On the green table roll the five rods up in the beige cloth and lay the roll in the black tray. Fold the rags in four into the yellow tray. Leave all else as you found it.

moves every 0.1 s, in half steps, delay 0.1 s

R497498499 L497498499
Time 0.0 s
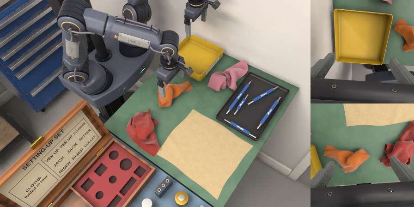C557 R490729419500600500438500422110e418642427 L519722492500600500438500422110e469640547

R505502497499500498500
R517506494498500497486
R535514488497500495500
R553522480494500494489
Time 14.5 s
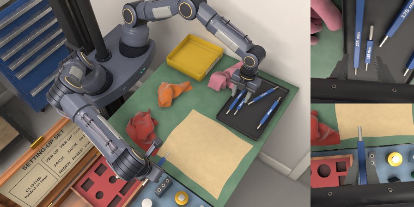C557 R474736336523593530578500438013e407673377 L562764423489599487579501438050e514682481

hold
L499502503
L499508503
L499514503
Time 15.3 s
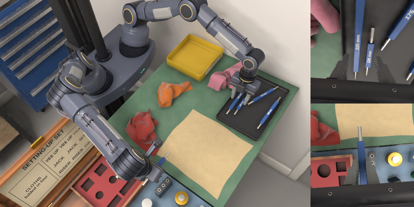C557 R474735336523593530578500438013e407673377 L562769423489599487579501438050e514683481

L501520502
L499516503
L498510501
L499504503
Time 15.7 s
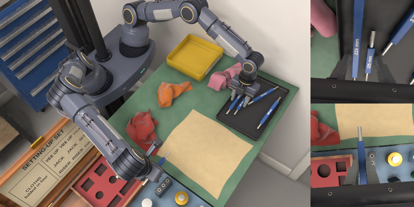C557 R474736336523593530578500438013e407673377 L562773423489599487579501438050e515685480

hold
hold
hold
L498498501499500498495
hold
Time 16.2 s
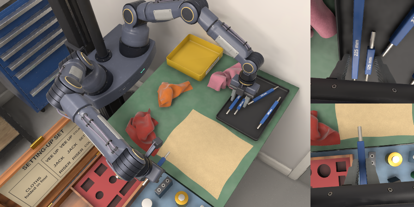C557 R474735336523593530578500438013e407673377 L562773423489599487579500438050e515686480

hold
hold
hold
hold
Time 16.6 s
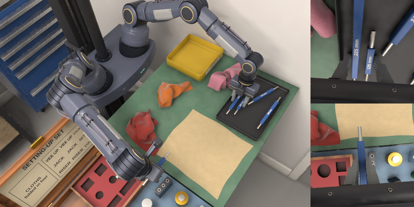C557 R474735336523593530578500438013e407673377 L562773423490599487579500438045e515685480

L499498503500500500495
hold
hold
L499500503498500501494
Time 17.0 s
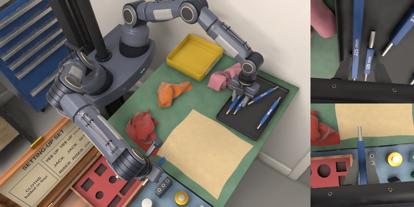C557 R474735336523593530578500438013e407673377 L562773423490599487579500438040e515685480

hold
hold
hold
L498498501500500500495
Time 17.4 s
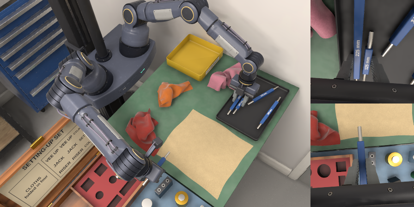C557 R474735336523593530578500438013e407673377 L562773423489598486579500438034e515686481

hold
hold
hold
L499498503500500500495
hold
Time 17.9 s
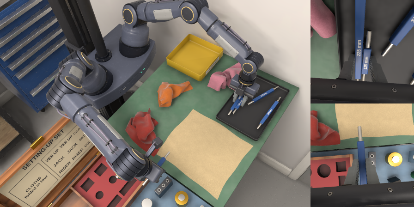C557 R474735336523593530578500438013e407673377 L562773423489598487579500438029e515686480

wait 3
L499498503500500500506
hold
hold
L499498503500500500490
hold
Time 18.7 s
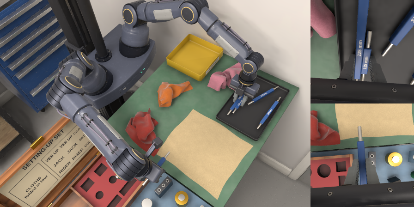C557 R474735336523593530578500438013e407673377 L562773423489598487578500438027e515686480

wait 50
L497490502
L497480502
L494464501
L491454501
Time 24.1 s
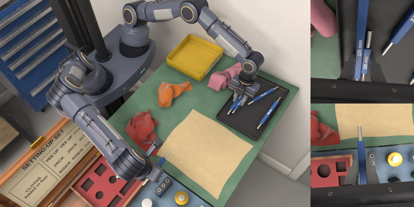C557 R474736336523593530578500438013e407673377 L562772423489598487578500438027e515685481

L483452491
L474460481
L457474463
L442484451
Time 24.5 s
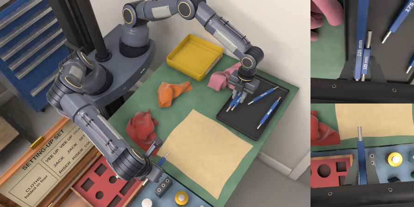C557 R474735336523593530578500438013e407673377 L559763421489598487578500438027e512680481

L433494440
L429496437
L427498434
L429498437
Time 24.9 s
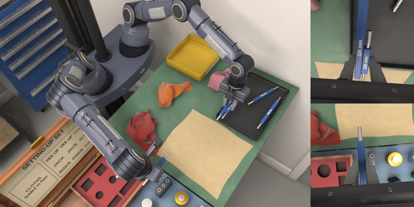C557 R474736336523593530578500438013e407673377 L547762409489599487578501438027e506678474

L432498438
L430496437
L430496437
L430496437
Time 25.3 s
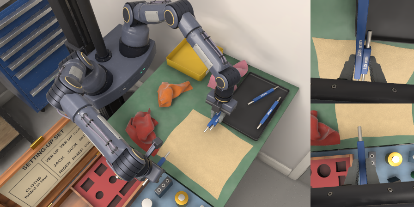C557 R474736336523593530578500438013e407673377 L532762395489599487578501438027e499679467

L431498436
L429500437
L435502443
L441506449
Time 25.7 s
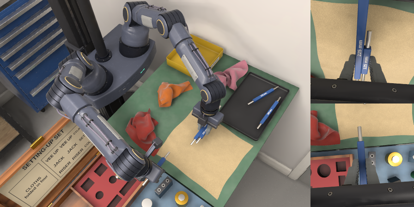C557 R474736336523593530578500438013e407673377 L518762382489599487578501438027e491684458

L455516460
L467526473
L479532485
L485532490
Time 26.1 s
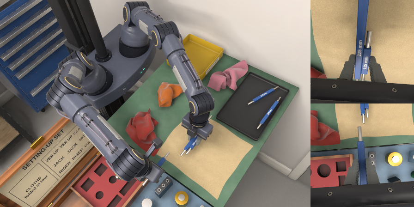C557 R474736336523593530578500438013e407673377 L508765373489599487578501438027e486691452

L493526497
L496522500
L499516503
L499512503
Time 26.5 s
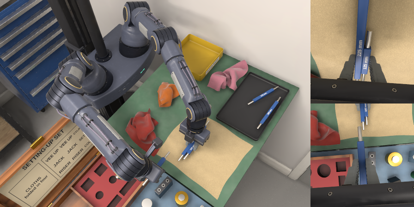C557 R474736336523593530578500438013e407673377 L506772371489598487578500438027e485696450

L499508503
L499504503
hold
hold
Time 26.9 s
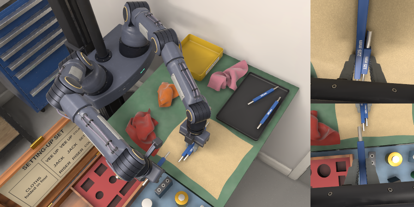C557 R474736336523593530578500438013e407673377 L506774371489598487578501438027e485697450

hold
hold
hold
L499496505
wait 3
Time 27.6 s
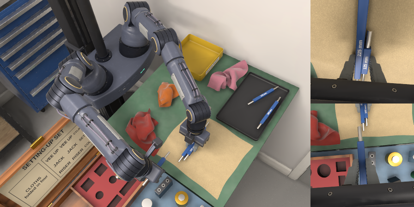C557 R474736336523593530578500438013e407673377 L506774371489598487578501438027e485697450

hold
hold
hold
L500498504500500500510
L500498504500500500509
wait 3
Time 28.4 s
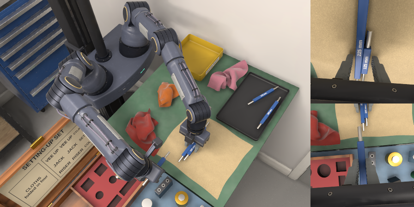C557 R474735336523593530578500438013e407673377 L506774371489599487578501438036e485697450

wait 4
L499492503
L500484504
L500472504
L500464507
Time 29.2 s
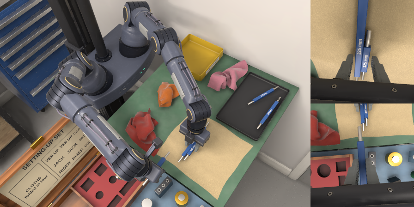C557 R474736336523593530578500438013e407673377 L506772371489599487578501438036e485696450

L505458509
L514460515501502497500
L527468526502504496500
L542476535504506495500
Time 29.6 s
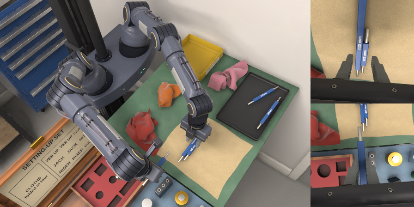C557 R474736336523593530578500438013e407673377 L508765373490599487578500437036e485692452

L559486548506508494500
L566492556506510491500
L570496558508512490500
L572496557508512490497
